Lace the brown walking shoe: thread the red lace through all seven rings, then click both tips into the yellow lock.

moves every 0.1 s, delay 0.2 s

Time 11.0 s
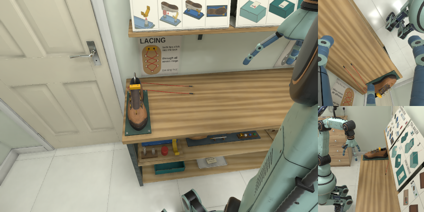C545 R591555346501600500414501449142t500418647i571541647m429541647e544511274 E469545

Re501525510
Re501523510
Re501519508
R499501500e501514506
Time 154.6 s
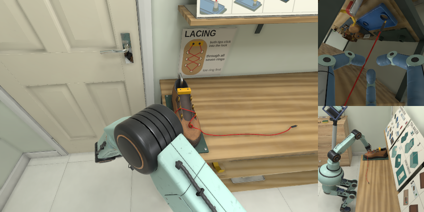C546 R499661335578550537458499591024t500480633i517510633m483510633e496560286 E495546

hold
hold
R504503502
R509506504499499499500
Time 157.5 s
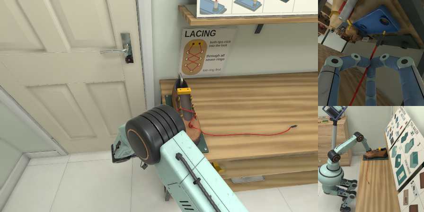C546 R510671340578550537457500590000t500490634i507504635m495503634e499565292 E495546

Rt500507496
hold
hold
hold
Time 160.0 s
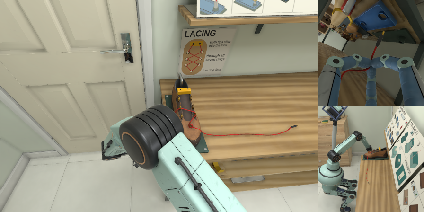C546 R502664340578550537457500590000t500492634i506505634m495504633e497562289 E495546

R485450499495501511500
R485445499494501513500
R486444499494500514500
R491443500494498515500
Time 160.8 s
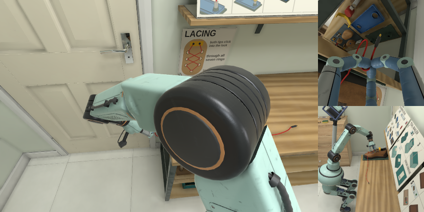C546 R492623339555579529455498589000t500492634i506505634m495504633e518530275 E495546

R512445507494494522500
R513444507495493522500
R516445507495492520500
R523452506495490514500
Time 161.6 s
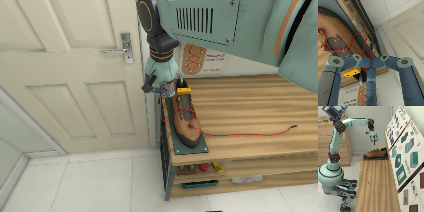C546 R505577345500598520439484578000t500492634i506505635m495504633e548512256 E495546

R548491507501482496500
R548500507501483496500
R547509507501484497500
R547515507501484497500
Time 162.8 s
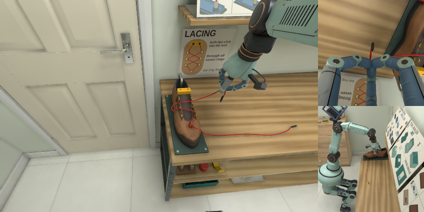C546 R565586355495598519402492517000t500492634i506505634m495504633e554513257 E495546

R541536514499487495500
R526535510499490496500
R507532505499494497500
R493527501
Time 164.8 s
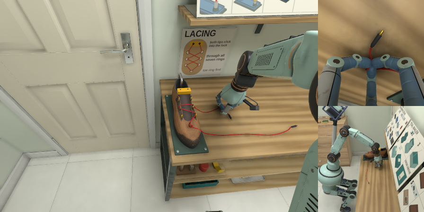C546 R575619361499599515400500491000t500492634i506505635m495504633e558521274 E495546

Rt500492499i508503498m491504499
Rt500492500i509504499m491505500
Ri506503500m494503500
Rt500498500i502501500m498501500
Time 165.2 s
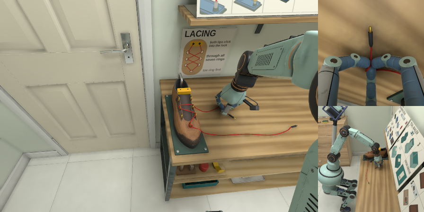C546 R575619361499599515400500491006t500488633i509506632m491505632e558521274 E495546

hold
Rt500501500
hold
hold
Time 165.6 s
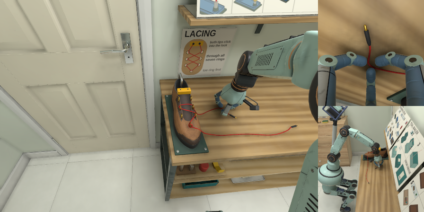C546 R575619361499599515400500491018t500483633i515508632m486508632e558521274 E495546

hold
hold
hold
hold
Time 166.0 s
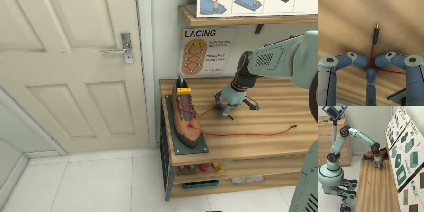C546 R575619361499599515400500491017t500484633i514508632m486508632e558521274 E495546

hold
hold
hold
hold
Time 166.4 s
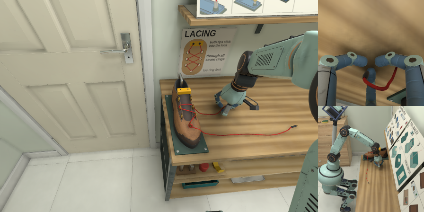C546 R575619361499599515400500491017t500484633i514508632m486508632e558521274 E495546

hold
hold
hold
hold
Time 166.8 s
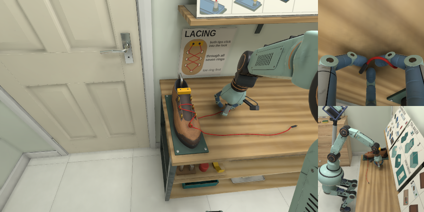C546 R575619361499599515400500491017t500484633i514508632m486508632e558521274 E495546

hold
hold
hold
hold
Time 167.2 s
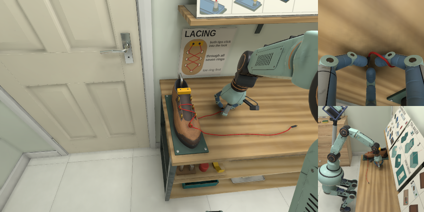C546 R575619361499599515400500491017t500484633i514508632m486508632e558521274 E495546

hold
hold
hold
hold
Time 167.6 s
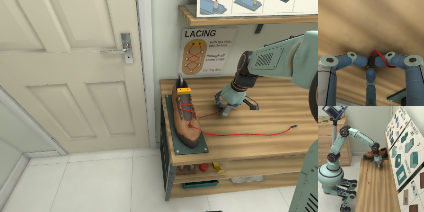C546 R575619361499599515400500491017t500484633i514508632m486508632e558521274 E495546

hold
hold
hold
hold
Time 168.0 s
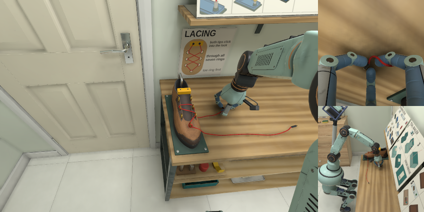C546 R575619361499599515400500491017t500484633i514508632m486508632e558521274 E495546

hold
hold
hold
hold
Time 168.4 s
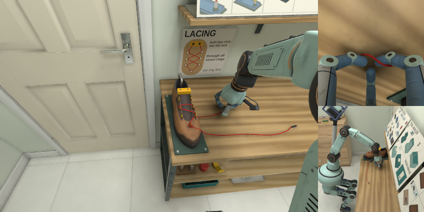C546 R575619361499599515400500491017t500484633i514508632m486508632e558521274 E495546

hold
hold
hold
hold
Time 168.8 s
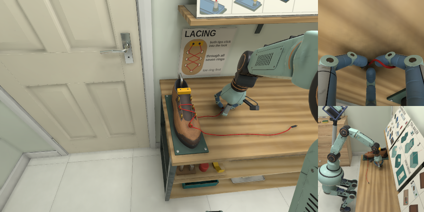C546 R575619361499599515400500491017t500484633i514508632m486508632e558521274 E495546

hold
hold
hold
hold
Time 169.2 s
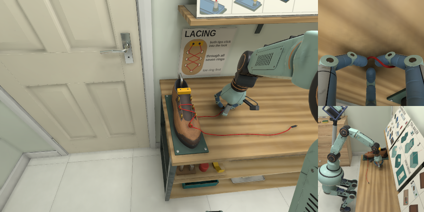C546 R575619361499599515400500491017t500484633i514508632m486508632e558521274 E495546

hold
hold
hold
hold
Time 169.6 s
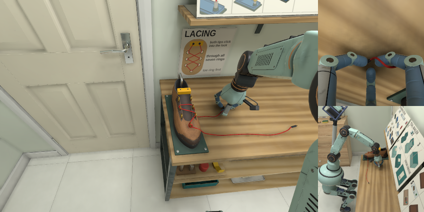C546 R575619361499599515400500491017t500484633i514508632m486508632e558521274 E495546

hold
hold
hold
hold
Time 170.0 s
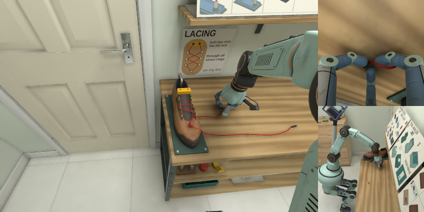C546 R575619361499599515400500491017t500484633i514508632m486508632e558521274 E495546

hold
hold
hold
hold
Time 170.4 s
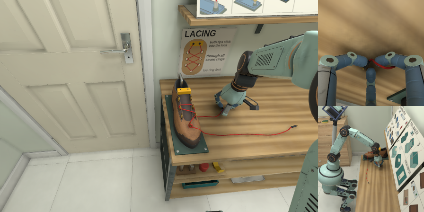C546 R575619361499599515400500491017t500484633i514508632m486508632e558521274 E495546

hold
hold
hold
hold
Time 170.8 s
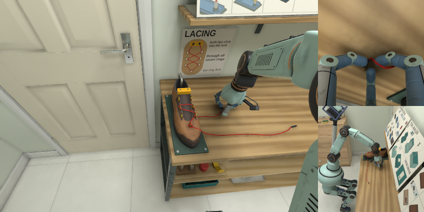C546 R575619361499599515400500491017t500484633i514508632m486508632e558521274 E495546

hold
hold
Rt500498500i501501500m499501500
R499500497t500493500i506503500m494503500
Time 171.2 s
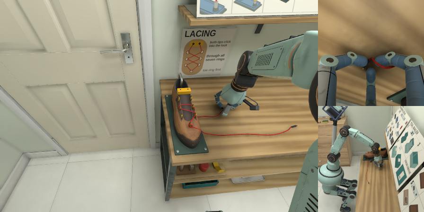C546 R575619361499599515400500491017t500484633i514508632m486508632e558521274 E495546

R499499494
R500498491
R500498489i502501500
R500497488
R500495487
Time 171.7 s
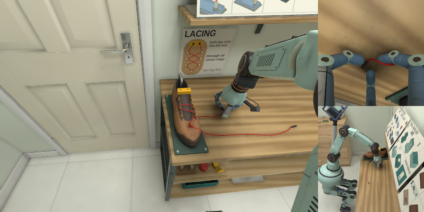C546 R575619358499599515400500491029t500477633i520511632m481511632e558519272 E495546

R502490486
R503486486
R502486488
R502490491
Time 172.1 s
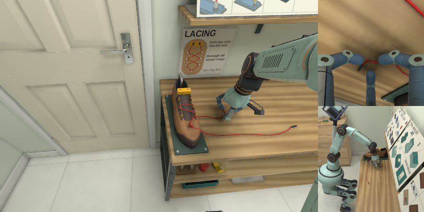C546 R575617353499599515400501491030t500477633i520511632m480511632e557517266 E495546

R501495495
R500498498
hold
hold
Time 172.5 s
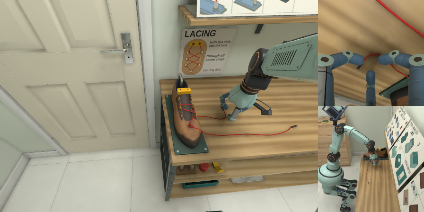C546 R576612349499599515400500491030t500477633i520511632m480511632e556515262 E495546

hold
hold
hold
hold
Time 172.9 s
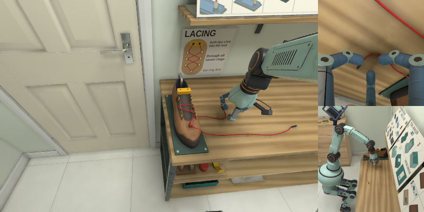C546 R576612349499599515400500491030t500477633i520511632m480511632e556515262 E495546

hold
hold
hold
hold
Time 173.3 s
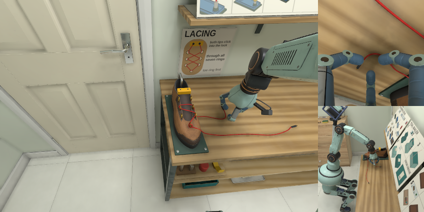C546 R576612349499599515400500491030t500477633i520511632m480511632e556515262 E495546

hold
hold
hold
hold
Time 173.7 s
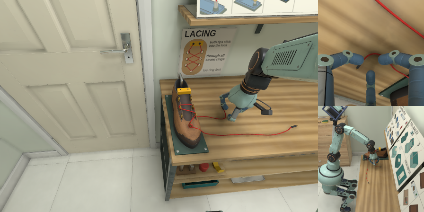C546 R576612349499599515400500491030t500477633i520511632m480511632e556515262 E495546

hold
hold
hold
hold
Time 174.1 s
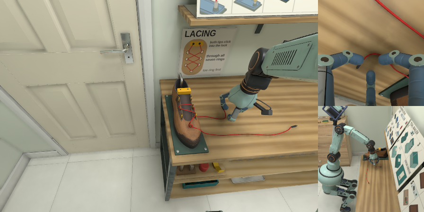C546 R576612349499599515400500491030t500477633i520511632m480511632e556515262 E495546

hold
hold
hold
hold
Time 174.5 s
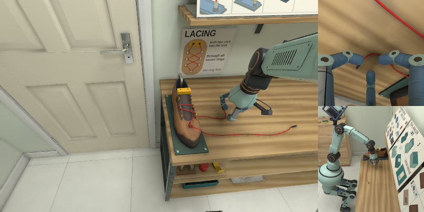C546 R576612349499599515400500491030t500477633i520511632m480511632e556515262 E495546

hold
hold
hold
hold
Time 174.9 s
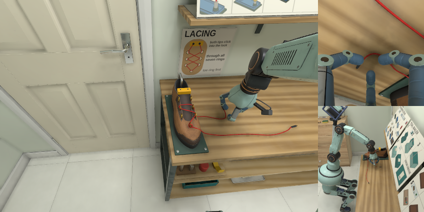C546 R576612349499599515400500491030t500477633i520511632m480511632e556515262 E495546

hold
hold
hold
hold
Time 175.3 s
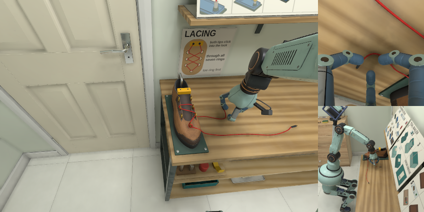C546 R576612349499599515400500491030t500477633i520511632m480511632e556515262 E495546

hold
hold
hold
hold
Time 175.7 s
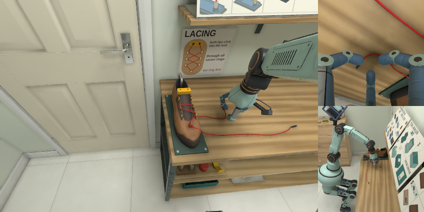C546 R576612349499599515400500491030t500477633i520511632m480511632e556515262 E495546

hold
hold
hold
hold
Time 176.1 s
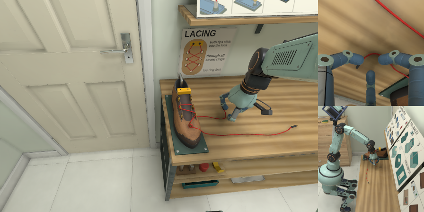C546 R576612349499599515400500491030t500477633i520511632m480511632e556515262 E495546

hold
hold
hold
hold
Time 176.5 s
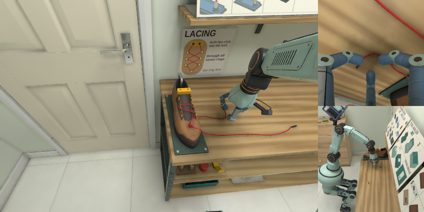C546 R576612349499599515400500491030t500477633i520511632m480511632e556515262 E495546

hold
hold
hold
R500500501501508502500t500506500i496498500m504498500
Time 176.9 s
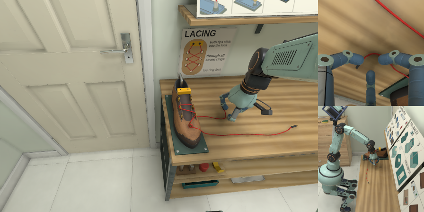C546 R576612349499599515400500491030t500477633i520511632m480511632e556515262 E495546

R500500502501518504500
R501499502501526505500i496498500m504498500
R501499502501531506500t500499500i499500500m501500500
R501499502502533507500t500501498i497498498m503498498
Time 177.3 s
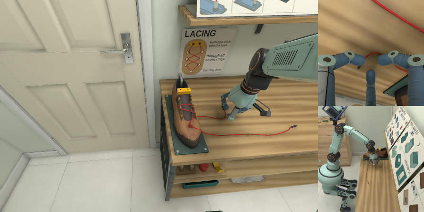C546 R576612349498599516400498503024t500481633i518510632m482510632e556515262 E495546

R501499503502534508500t500501500i498499500m502499500
R500499502501534508500t500501499i498499499m502499499
R500500502501533508500t500503499i496498498m504498498
R500500503501533508500t500501500i499500500m501500500
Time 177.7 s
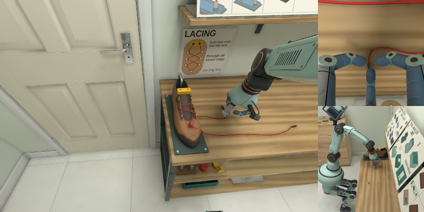C546 R576611350497598520414487550018t500482632i515509631m485508631e556514261 E495546

R501500503501533508500t500502499i497498499m503499499
R500499502501533508500t500499501i501500501m499500501
R500499502501534509500i502501502m499501502
R500499502501534509500i502501502m498501502
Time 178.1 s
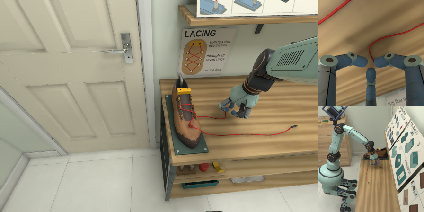C546 R576611352496597523451478584014t500484631i513508631m487508631e556514261 E495546

R501500503501533510500
R500500503501533510500
R500499502501533510500
R500499502501533510500
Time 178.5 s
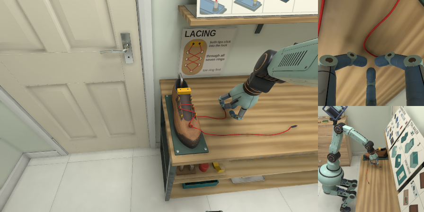C546 R576611353495596527501473596016t500483632i514508633m486508632e556514260 E495546

R501499502501532510500
R501499503501533511500
R501499502500533512500
R500500502500532512500
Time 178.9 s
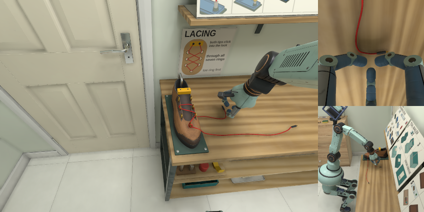C546 R576611354495595531550476583017t500483632i514508633m486508633e556513259 E495546

R500500503501532512500
R500499503501532511500
R501499502500532512500
R500499502500532513500
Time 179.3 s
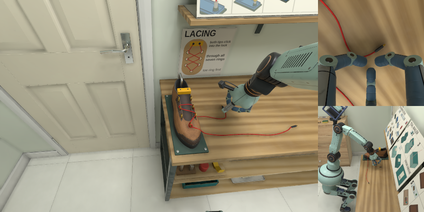C546 R576610355494594534587488548017t500483632i514508633m486508633e556513259 E495546

R500500502501532513500
R500500502501532513500
R501499503500532513500
R501499503500531513500
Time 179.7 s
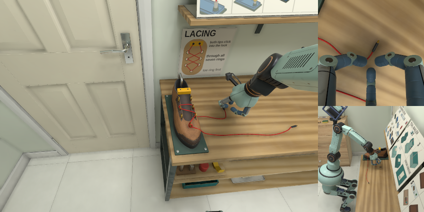C546 R577610356494592538600506502017t500483632i514508633m486508633e556513258 E495546

R500500503501531514500
R500500502501531514500
R500499502500532514500
R500499502500531514500
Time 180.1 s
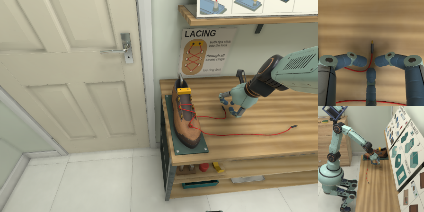C546 R577610357494591541587525457017t500483632i514508633m486508633e556513257 E495546

R500500503501531515500
R500500503501531515500
R500499502501530515500
R500499502501525512500
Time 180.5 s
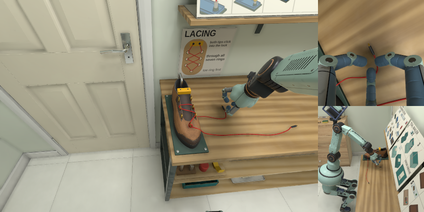C546 R577610359495589545550541424017t500483632i514508633m486508633e556513257 E495546

R501499501500519509500
R500500501500510505500
hold
hold
